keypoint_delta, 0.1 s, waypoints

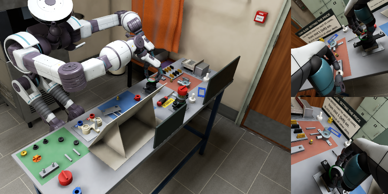R 94 797 1275, 0 100 1, 98 0 -20, 36, tips 21 30 153, 34 83 155, 9 89 155. L 57 782 1468, 0 100 1, -90 0 44, 6, tips 23 -39 133, 27 -74 135, 9 -56 79. Base. Camera 915, 4 60 80, 100 -6 0

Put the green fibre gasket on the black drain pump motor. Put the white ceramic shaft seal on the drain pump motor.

R502504498511499494483499499t501508499i499496499m500498499 L500500500506500497495500503t500495498i500505498m500501500 B500500500
